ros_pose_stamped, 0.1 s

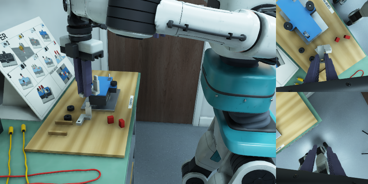R 301 -302 210, 0 0 -100, -66 -75 0, 31. L 513 116 120, 0 0 -100, -89 46 0, 15. Base. Camera 278 780 469, 9 -89 -45, -99 -11 3
right_pose: {position: {x: 0.3014, y: -0.3015, z: 0.2095}, orientation: {x: 0.936, y: -0.353, z: 0.001, w: 0.001}}
right_gripper: {position: 0.0314}
left_pose: {position: {x: 0.5134, y: 0.1158, z: 0.1198}, orientation: {x: 0.518, y: -0.855, z: -0.002, w: 0.000}}
left_gripper: {position: 0.0154}
base: {forward: 0.0000, left: 0.0000, turn_left: 0.000}

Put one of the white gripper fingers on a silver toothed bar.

right_pose: {position: {x: 0.3013, y: -0.3013, z: 0.2092}, orientation: {x: 0.936, y: -0.353, z: 0.001, w: 0.000}}
left_pose: {position: {x: 0.5135, y: 0.0608, z: 0.1258}, orientation: {x: 0.652, y: -0.758, z: 0.001, w: -0.002}}
left_gripper: {position: 0.0004}
